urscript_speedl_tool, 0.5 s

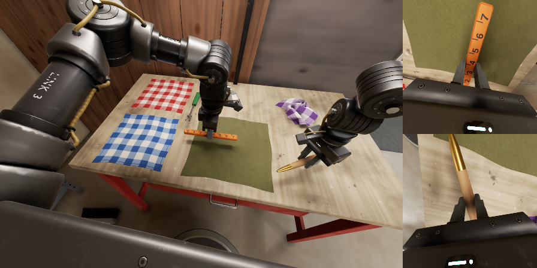R 351 454 257, 0 100 0, -32 0 95, 22. L 35 458 382, 0 100 0, -17 0 -98, 21. Base. Camera 1338, 0 77 64, 100 0 0

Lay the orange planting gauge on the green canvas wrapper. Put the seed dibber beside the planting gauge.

speedl(in_tool([0.010, -0.003, -0.002, 0.00, 0.00, 0.54]), a=5) # right
rq_move(223) # right
speedl(in_tool([0.122, 0.053, 0.031, 0.00, 0.00, 0.00]), a=5) # left
rq_move(227) # left
set_base([0.000, 0.000, 0.000])
